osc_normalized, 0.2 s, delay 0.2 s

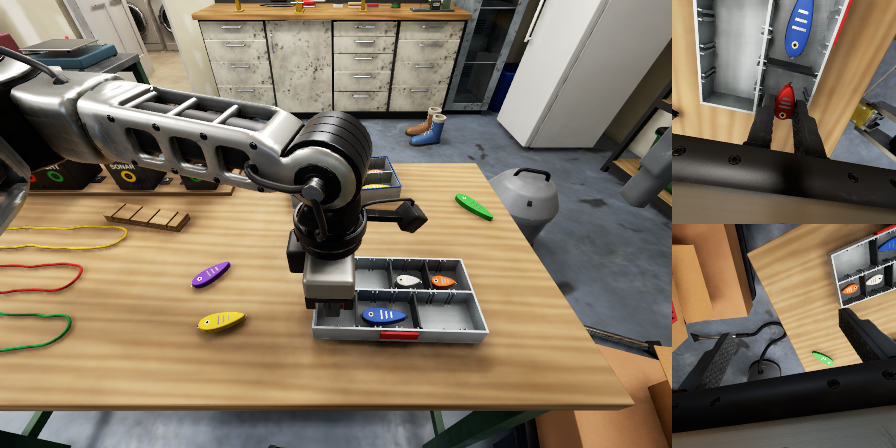R 321 -279 1088, 0 0 -100, 8 100 0, 110. L 310 34 899, 0 0 -100, -100 -8 0, 20. Base. Head 6 45. Camera 121 9 1225, 71 8 -70, 11 -99 0

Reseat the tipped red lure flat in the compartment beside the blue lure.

[0.000, 0.000, 0.000, 0.000, 0.000, 0.000, -1.00, 0.000, -0.001, -0.044, 0.000, 0.000, 0.000, 0.75, 0.000, 0.000, 0.000, 0.000, 0.000]
